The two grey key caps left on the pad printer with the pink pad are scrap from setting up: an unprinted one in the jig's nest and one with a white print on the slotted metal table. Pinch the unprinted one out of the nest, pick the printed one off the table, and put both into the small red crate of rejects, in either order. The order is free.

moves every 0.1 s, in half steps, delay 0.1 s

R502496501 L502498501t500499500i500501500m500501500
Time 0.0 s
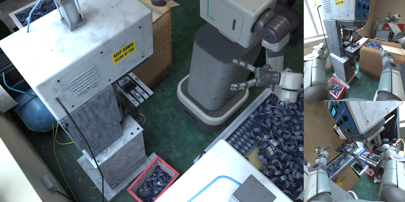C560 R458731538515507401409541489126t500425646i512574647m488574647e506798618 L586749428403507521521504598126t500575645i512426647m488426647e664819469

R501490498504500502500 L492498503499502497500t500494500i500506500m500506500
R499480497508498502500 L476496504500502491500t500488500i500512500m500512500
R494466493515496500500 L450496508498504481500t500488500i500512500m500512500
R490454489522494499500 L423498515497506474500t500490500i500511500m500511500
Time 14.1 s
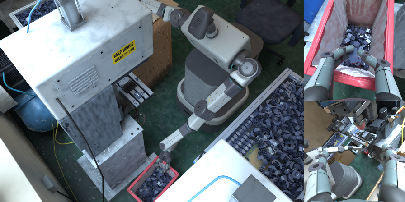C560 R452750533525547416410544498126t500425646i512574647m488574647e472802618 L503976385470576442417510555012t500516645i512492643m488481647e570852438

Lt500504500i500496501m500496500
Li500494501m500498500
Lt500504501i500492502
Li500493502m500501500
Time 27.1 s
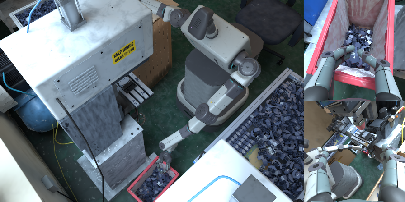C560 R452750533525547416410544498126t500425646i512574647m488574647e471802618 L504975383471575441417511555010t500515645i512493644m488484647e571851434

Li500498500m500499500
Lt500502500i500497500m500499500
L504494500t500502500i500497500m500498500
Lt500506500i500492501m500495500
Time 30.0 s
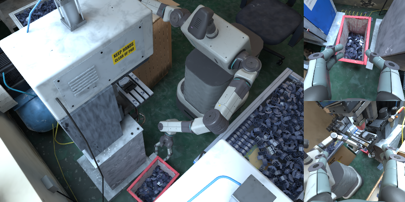C560 R452750533525547416410544498126t500425646i512574647m488574647e471802618 L505931397470576443419511558054t500536646i512465647m488465647e574812401

hold
hold
hold
hold
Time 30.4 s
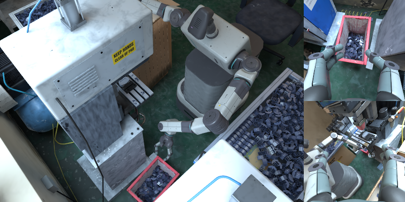C560 R452750533525547416410544498126t500425646i512574647m488574647e471802618 L504931397470576443419511558054t500536646i512465647m488465647e574812401

done
